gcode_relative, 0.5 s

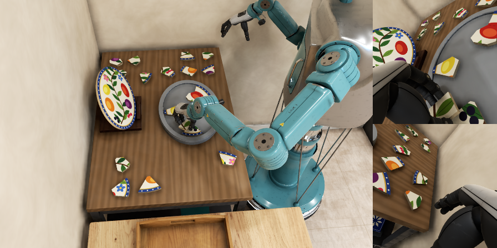R 398 -289 118, 0 0 -100, 100 0 0, 96, tips 15 -12 123, 21 106 124, 4 106 125. L 500 247 70, -1 0 -100, -90 45 1, 30, tips 15 -20 125, 24 -65 126, 7 -65 126. Base. Camera 300 1051 1107, 15 -61 -78, -97 -26 2

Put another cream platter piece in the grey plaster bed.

T2 G91 G1 X16.0 Y-107.6 Z-4.1 A0.1 B-0.1 C14.8 S14.9
